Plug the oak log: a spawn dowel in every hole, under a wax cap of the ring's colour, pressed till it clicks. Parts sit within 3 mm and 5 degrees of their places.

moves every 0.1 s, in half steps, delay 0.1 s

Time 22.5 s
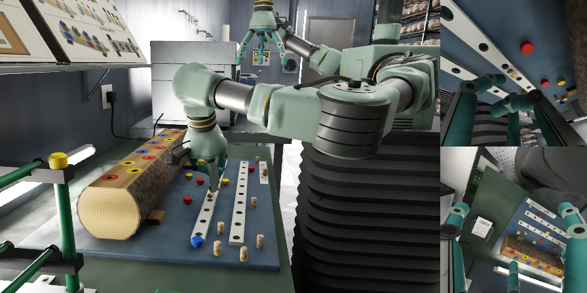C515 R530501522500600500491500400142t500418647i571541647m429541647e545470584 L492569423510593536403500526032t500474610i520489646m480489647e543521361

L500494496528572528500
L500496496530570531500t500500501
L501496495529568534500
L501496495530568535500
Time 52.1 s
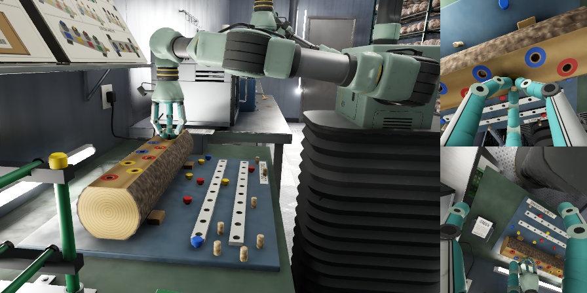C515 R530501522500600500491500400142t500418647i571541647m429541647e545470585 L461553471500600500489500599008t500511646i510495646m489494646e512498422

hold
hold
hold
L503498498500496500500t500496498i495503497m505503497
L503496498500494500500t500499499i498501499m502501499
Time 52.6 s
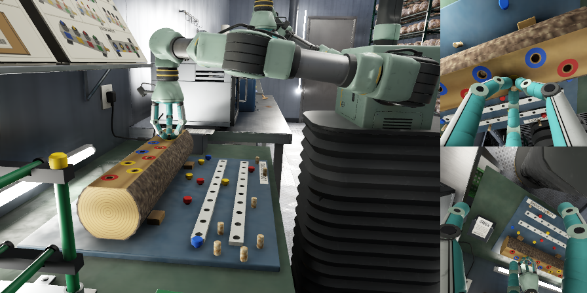C515 R530501522500600500491500400142t500418647i571541647m429541647e545470584 L461553471500600500489500599008t500511646i510495646m489494646e512499422

Lt500501500i501500500m499500500
L504494500501500502500t500502500i502499500m498499500
L504486500501504502500t500503500i503498500m497498500
L507478500501506502500t500504500i504498500m496498500
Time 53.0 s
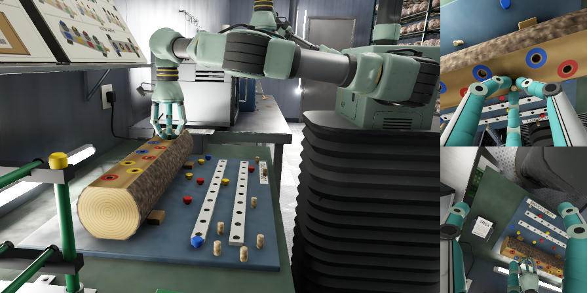C515 R530501522500600500491500400142t500418647i571541647m429541647e545470584 L461553471500600500487500599011t500513646i511494647m487493646e512498422

L519478505500510500500t500507500i507496500m495497500
L534484510500516500500
L553494519500522500500i504497500
L571500525500526500500
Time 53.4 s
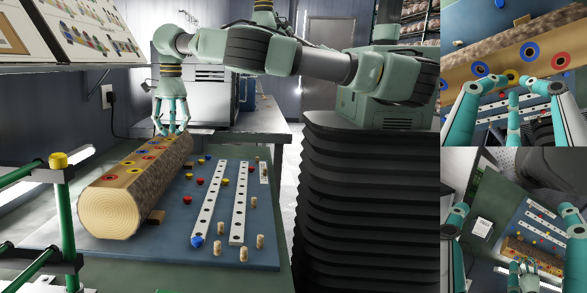C515 R530501522500600500491500400142t500418647i571541647m429541647e545470584 L465550472499600500495500600025t500520646i518490646m482490646e513496420

L592506534498530501500
L608512541497534499500
L620518545499536498500
L625526547499536498500e496528500
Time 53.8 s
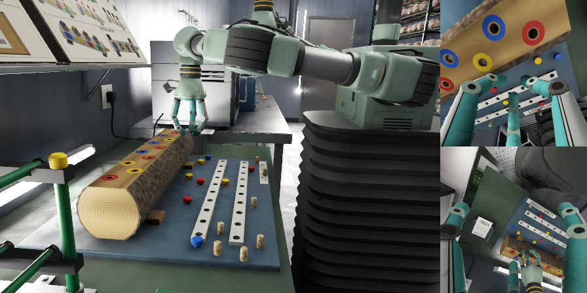C515 R530501522500600500491500400142t500418647i571541647m429541647e545470584 L478551478499600499510501599026t500521646i518490647m482490646e513497417

L625532547501536497500
L624538545501536497500
L624540545501536497500
L623542543502536499500
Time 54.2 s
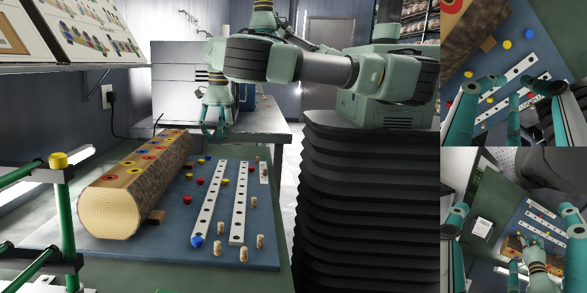C515 R530501522500600500491500400142t500418647i571541647m429541647e545470585 L498557486499600499530501595026t500521646i518490647m482490646e512501417

L620542541502534499500
L613540538502532499500
L598534532502528499500
L584528527500526500500
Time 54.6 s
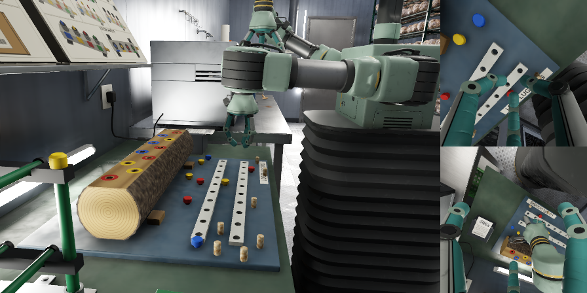C515 R530501522500600500491500400142t500418647i571541647m429541647e545470585 L516564493499600500547500588026t500521646i518490647m482490646e511506422

L566522521500520500500
L551516516500514500500e498524524
L531508509502508499500
hold
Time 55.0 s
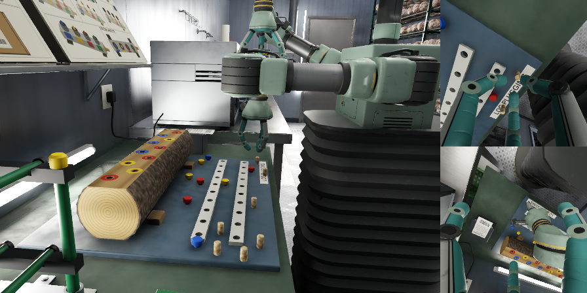C515 R530501522500600500491500400142t500418647i571541647m429541647e545470585 L527568497499600500557501582026t500521646i518490647m482490646e511509428

L506500499
hold
hold
hold
L501510497
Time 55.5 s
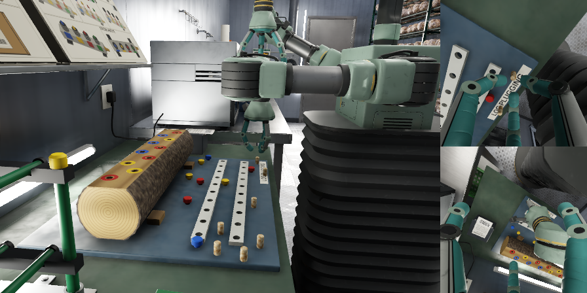C515 R530501522500600500491500400142t500418647i571541647m429541647e545470584 L528568497500600500558500582026t500521646i518490647m482490646e511511429

L502524496
L502534496
L502536496
L502530499
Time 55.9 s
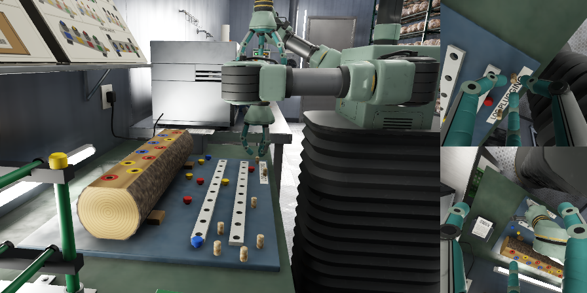C515 R530501522500600500491500400142t500418647i571541647m429541647e545470584 L528572497500600500558500582026t500521646i518490647m482490646e511513429

L502522499
L502512499
hold
hold
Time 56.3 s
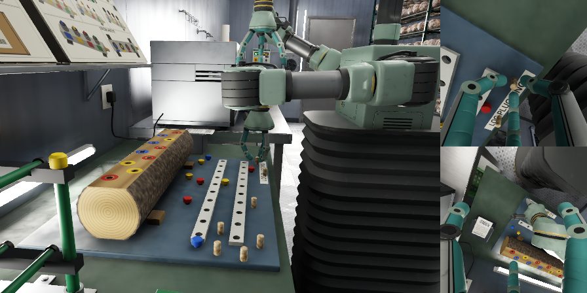C515 R530501522500600500491500400142t500418647i571541647m429541647e545470584 L528576497500600500558500582026t500521646i518490647m482490646e511516429

hold
Lt500497500i496502500m503501500
Lt500496500m504502500
Li496502500
Lt500496500i496503500m504502500
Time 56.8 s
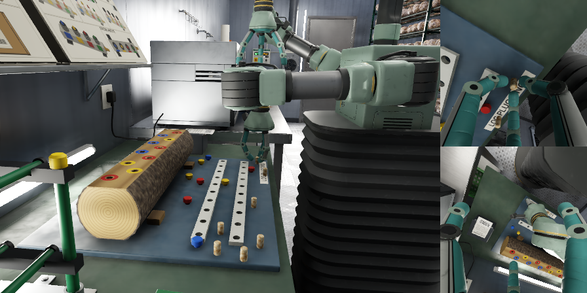C515 R530501522500600500491500400142t500418647i571541647m429541647e545470584 L528576497500600500558500582020t500518646i515491647m484491646e511516429

Lt500496500i496503500m504502500
Lt500496500i496503500m504502500
Lt500496500i495503500m504502500
Lt500496500i495502500m504502500
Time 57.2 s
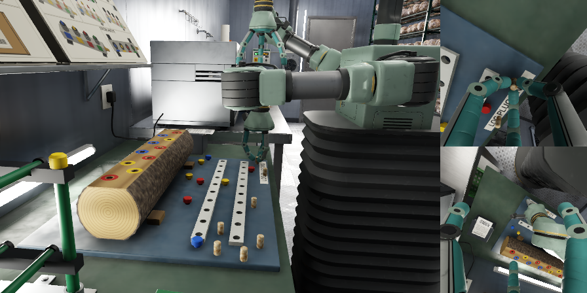C515 R530501522500600500491500400142t500418647i571541647m429541647e545470584 L528576497500600500558500582011t500513646i511494647m488493646e511516429

Lt500499500i498501499m501501499
Lt500497498i494503496m505503497
L502496499t500495497i492505494m508505495
L502486499
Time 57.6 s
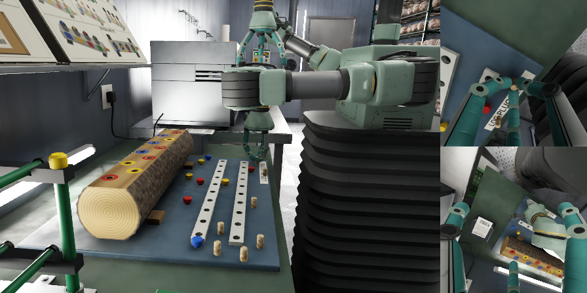C515 R530501522500600500491500400142t500418647i571541647m429541647e545470584 L528576497500600500558500582008t500512646i510495646m489494646e511516429

L499474498i493504496m507504496
L489464497498496501500
L475460494498490501500
L453458491497484499500
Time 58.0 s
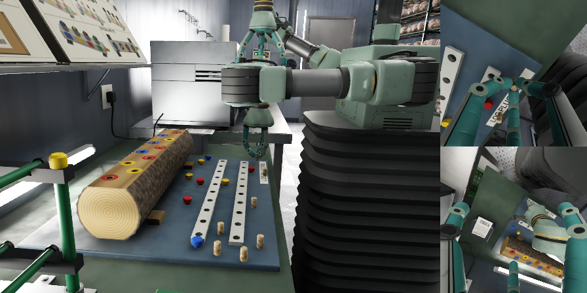C515 R530501522500600500491500400142t500418647i571541647m429541647e545470584 L527573497500600500557500582008t500512646i510495646m489494646e511514429

L433456489499480498500
L407450485500476500500
L390444484500474500500
L377440480500472500500e503460482
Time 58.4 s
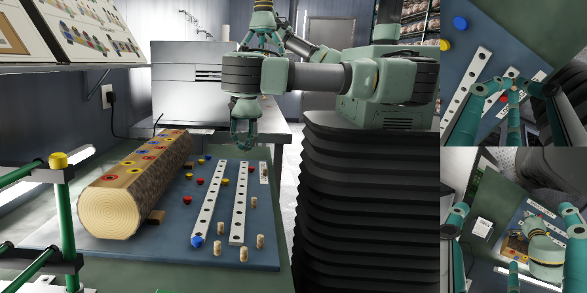C515 R530501522500600500491500400142t500418647i571541647m429541647e545470584 L516566495500600499547500588008t500512646i510495646m489494646e511508426

L372440481500470500500e503462493
L371442479501470502500
L370442477501470502500
L369446475501470502500
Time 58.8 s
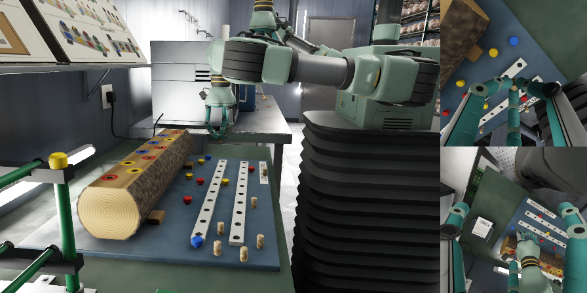C515 R530501522500600500491500400142t500418647i571541647m429541647e545470584 L492556491501600500531500595008t500512646i510495646m489494646e512500424

L370448473501468502500
L372456472502468503500
L376464471500468504500
L389474473499472503500
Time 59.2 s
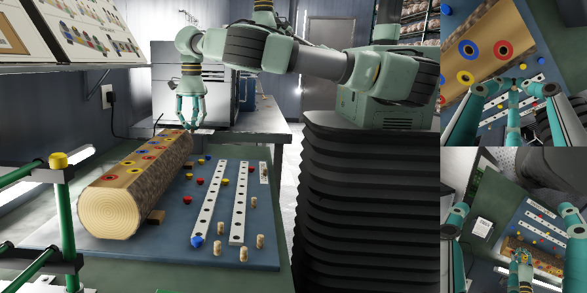C515 R530501522500600500491500400142t500418647i571541647m429541647e545470584 L474549487501600500515500599008t500512646i510495646m489494646e512495428

L404484476499476503500t500495497i494503497m506504497
L425492479499480503500
L444498484499484503500
L468498489
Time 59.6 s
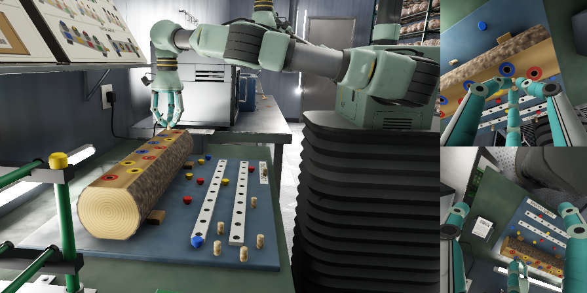C515 R530501522500600500491500400142t500418647i571541647m429541647e545470584 L457547483500600500501500600008t500512646i510495646m489494646e513494440

hold
hold
hold
hold
hold
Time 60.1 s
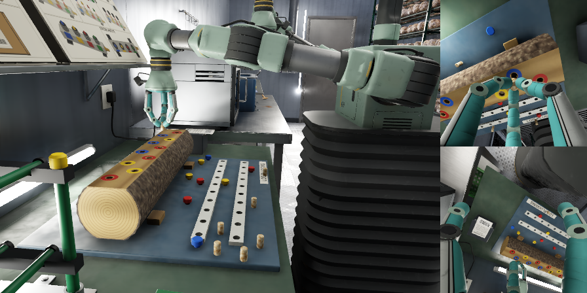C515 R530501522500600500491500400142t500418647i571541647m429541647e545470584 L455547483499600500499500600008t500512646i510495646m489494646e513494443

hold
L505500497
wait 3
L506510499
L506522499
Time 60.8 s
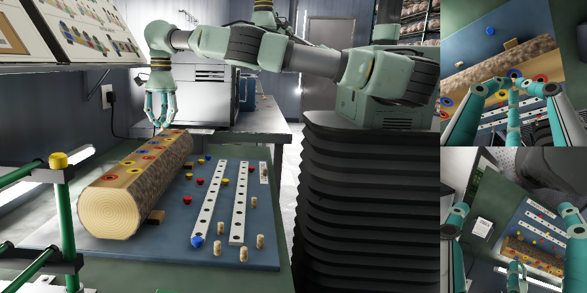C515 R530501522500600500491500400142t500418647i571541647m429541647e545470584 L455547482499600500499500600008t500512646i510495646m489494646e513494443

L506530499
L505528497
L505520497
L505514497
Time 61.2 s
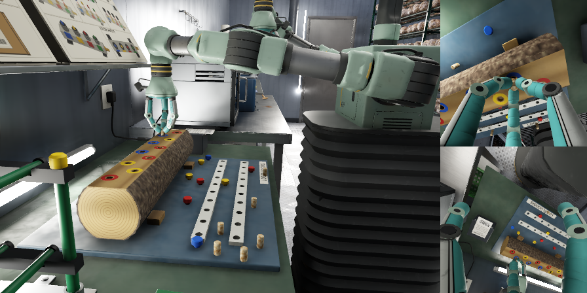C515 R530501522500600500491500400142t500418647i571541647m429541647e545470584 L455551483499600500499500600008t500512646i510495646m489494646e513497442

hold
hold
hold
hold
L503498498502496499500t500497499i497502499m503502498
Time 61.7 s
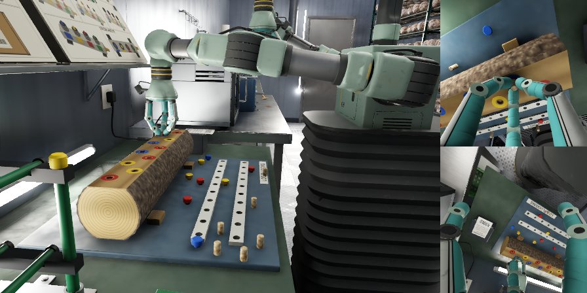C515 R530501522500600500491500400142t500418647i571541647m429541647e545470584 L455553483499600500499500600008t500512646i510495646m489494646e513498441

Lt500501500i499500500m501500500
Lt500502500i501499500m499499500
L506494499500500500500t500503500i502499500m497499500
L507484496500504500500t500503500i503498500m496498500
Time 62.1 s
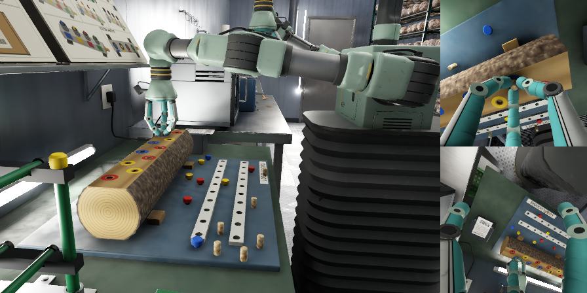C515 R530501522500600500491500400142t500418647i571541647m429541647e545470584 L455553483500600500497500600011t500514646i511494647m488493646e513498441

L508476490500508500500t500506500i507496500m494497500
L513476476500512500500i506496500
L521484457500518500500
L530492433499524498500m498499500
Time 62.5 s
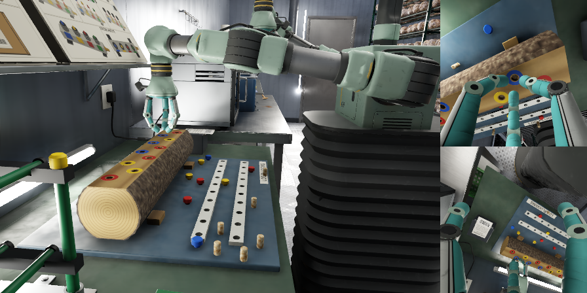C515 R530501522500600500491500400142t500418647i571541647m429541647e545470584 L456550481500600500502500600023t500520646i517491647m483491646e513496440

L540494411501530497500t500501501i501499500e497502385
L549496390501532497500
L555498374501534497500
L559502365501534497500
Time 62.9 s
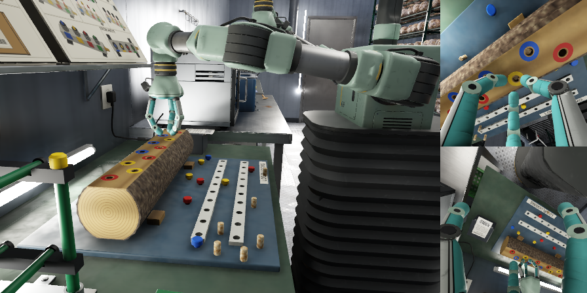C515 R530501522500600500491500400142t500418647i571541647m429541647e545470584 L462550467501600500518500598026t500521647i518490647m482490646e513495422

L563502363501534497500
L563506363501532497500
L564510364500532500500
L562516366500532500500
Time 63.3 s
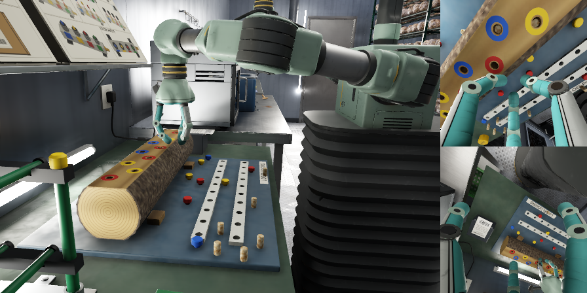C515 R530501522500600500491500400142t500418647i571541647m429541647e545470584 L471551445501600500536499593026t500521647i518490647m482490646e518495397

L563520367500532500500
L563524367500532500500
L564528369500530500500
L564534369500532500500
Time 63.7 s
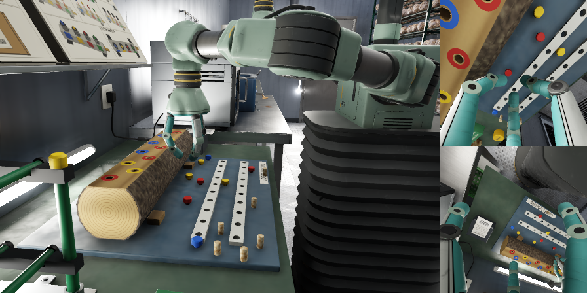C515 R530501522500600500491500400142t500418647i571541647m429541647e545470584 L481554424501600500552499585026t500521647i518490647m482490646e529496377

L562538373500532500500
L560544378500532500500
L558544386500530500500
L552542399500528500500
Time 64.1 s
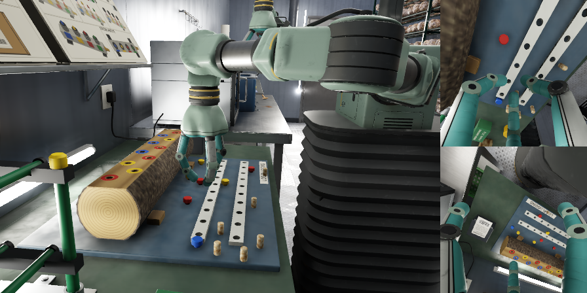C515 R530501522500600500491500400142t500418647i571541647m429541647e545470584 L491561404500600501566499575026t500521647i518490647m482490646e544500360

L545538415500524500500
L536530435500518500500
L528522453498514501500
L517512474
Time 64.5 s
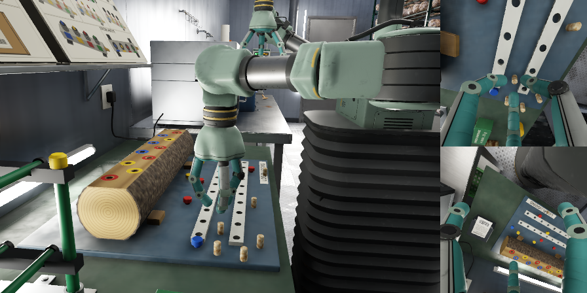C515 R530501522500600500491500400142t500418647i571541647m429541647e545470584 L498567390500600501575499566026t500521647i518490647m482490646e556504351

L509504488
hold
L503496501500500500500
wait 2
L499508503
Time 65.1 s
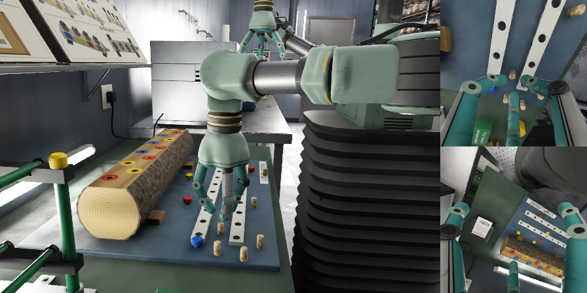C515 R530501522500600500491500400142t500418647i571541647m429541647e545470585 L500569387500600500577500564026t500521647i518490647m482490646e559505349

L498520504
L498532504
L499534503
L504528502
